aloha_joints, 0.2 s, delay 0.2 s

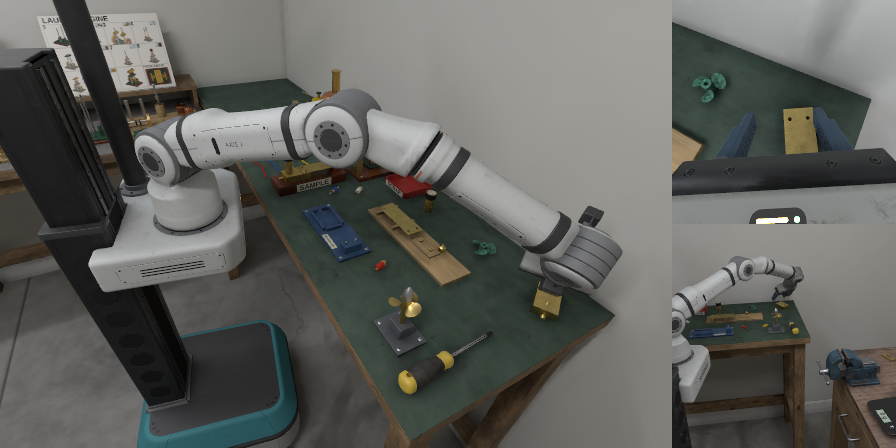R joints 41 67 46 47 68 79, 733 -380 949, 51 46 -73, 67 -74 0, 66. Torso joints 529. Camera 200 -725 1426, 23 76 -61, 96 -26 3
[0.711, 1.165, 0.808, 0.815, 1.195, 1.375, 0.60, 0.529]

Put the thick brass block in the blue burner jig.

[0.720, 1.206, 0.717, 0.801, 1.229, 1.412, 0.60, 0.529]
